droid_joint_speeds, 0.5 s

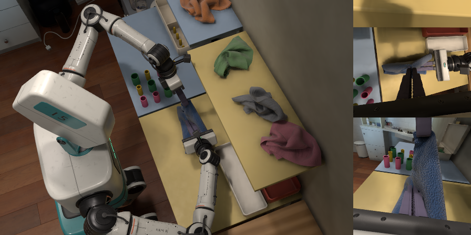R joints 64 27 -86 89 116 -32 -58, 458 115 67, 0 88 -47, 100 0 0, 4. L joints 117 50 -107 113 -75 67 -116, 458 142 208, 20 -29 -94, 2 -96 30, 4. Torso joints 302. Base. Camera 267 -600 1515, 9 46 -88, 93 -35 -9

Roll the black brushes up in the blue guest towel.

[0.00, 0.00, 0.00, 0.00, 0.00, 0.00, 0.00, 0.96, -0.03, 0.08, 0.01, 0.13, 0.06, 0.02, 0.02, 1.00, 0.000, 0.000, 0.000, 0.000]
